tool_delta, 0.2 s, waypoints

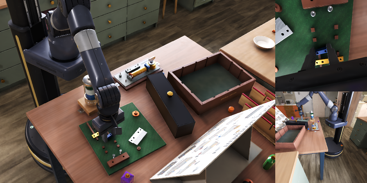R -61 882 617, 0 100 0, -74 0 -68, 29. Base. Camera 1745, 4 72 70, 100 -5 0

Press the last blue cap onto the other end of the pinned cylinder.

R499493473500501497471 B500500500
